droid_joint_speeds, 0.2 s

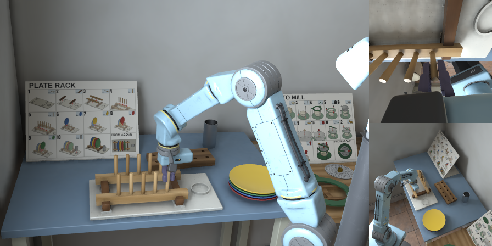R joints -4 24 -7 108 -10 57 10, 525 -5 956, 0 2 -100, -51 -86 -2, 13. Torso joints 467. Camera -153 886 1638, 52 -75 -40, -80 -60 6

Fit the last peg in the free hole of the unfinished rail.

[0.00, 0.00, 0.00, 0.00, 0.00, 0.00, 0.00, 0.65, 0.000]
